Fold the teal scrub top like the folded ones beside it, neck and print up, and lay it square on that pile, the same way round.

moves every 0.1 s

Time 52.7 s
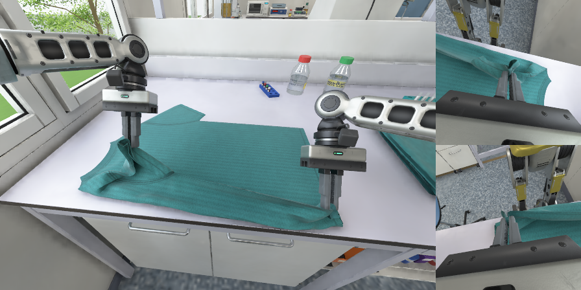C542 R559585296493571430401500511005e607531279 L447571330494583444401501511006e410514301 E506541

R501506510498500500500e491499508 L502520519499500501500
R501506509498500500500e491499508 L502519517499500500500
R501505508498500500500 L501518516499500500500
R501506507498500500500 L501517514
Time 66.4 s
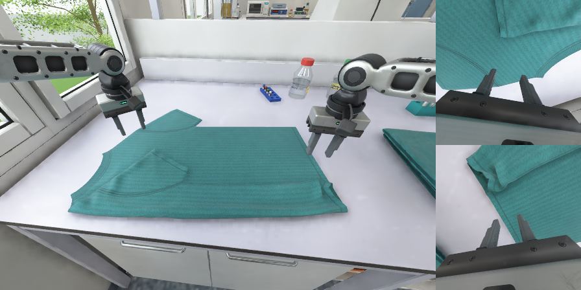C542 R569583335500600500402500521038e609518276 L431583363494599509417500444051e401514296 E506541

hold
B501500500
hold
B502500500
B503500500
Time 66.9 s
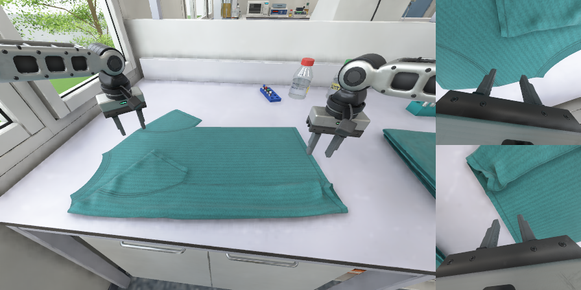C541 R569583336500600500402500521038e609518276 L431583363494599509417500444051e401514296 E506541

B503500500
B503500500
B503500500
B504500500
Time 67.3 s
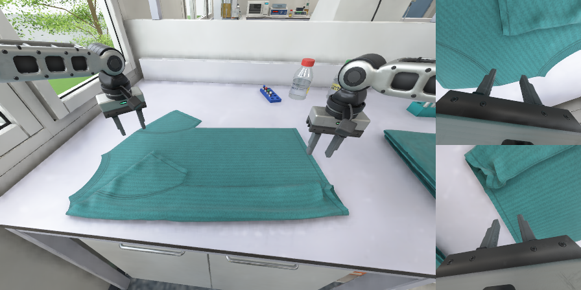C541 R569583336500600500402500521038e609518276 L431583363494599509417500444051e401514296 E506541

B504500500
B504500500
B504500500
B505500500
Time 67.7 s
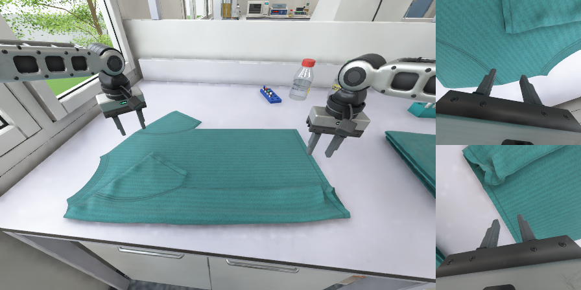C541 R569583336500600500402500521038e609518275 L431583363494599509417500444051e401514296 E506541

B505500500
B505500500
B505500500
B498500500
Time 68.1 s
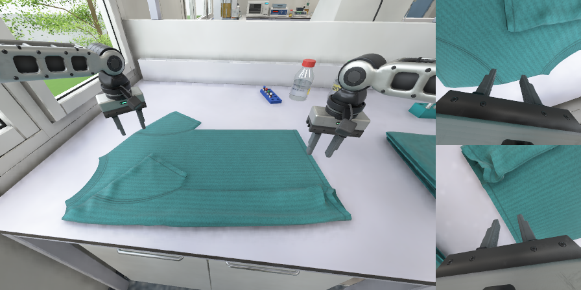C541 R569583336500600500402500521038e609518276 L431583363494599509417500444051e401514296 E506541

B492500500
B489500500
hold
hold
